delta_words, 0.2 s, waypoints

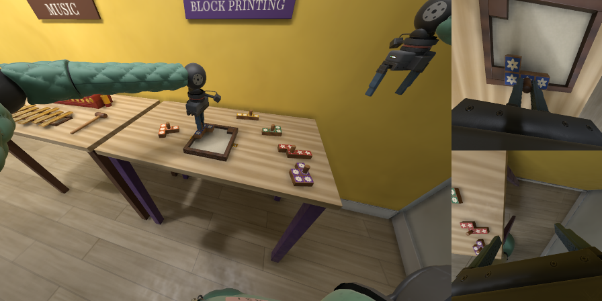R 567 196 540, 0 100 0, 99 0 12, 110. L -117 369 598, 0 100 0, -37 0 -93, 17. Camera 442, 0 66 75, 100 0 0

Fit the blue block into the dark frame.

R right 0 tipaway 0 L down 8 away 2 ccw 1 close 17
